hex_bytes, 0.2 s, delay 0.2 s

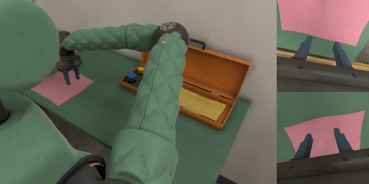R -319 634 878, 0 100 -1, -56 0 -83, 50. L -494 634 997, 1 100 0, -55 0 -83, 51. Camera 714, 1 63 78, 100 -1 0

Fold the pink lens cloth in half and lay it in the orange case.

8007FF8018008008028AA7FF7FD8038008008028A1
